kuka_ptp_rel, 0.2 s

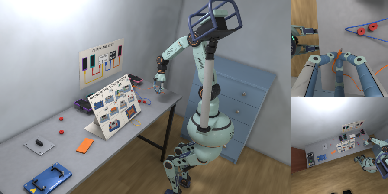R joints 8 13 119 16 48 11, 358 -3 109, -12 20 -97, 86 -48 -20, 2, tips 0 -14 147, 5 3 144, -6 3 145. Torso joints 229. Base. Camera -390 1551 1072, 41 -75 -51, -84 -54 11

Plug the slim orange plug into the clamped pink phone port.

PTP_REL {A1 7.80, A2 2.19, A3 -3.77, A4 8.58, A5 5.34, A6 3.71}
GRIP(8.0)
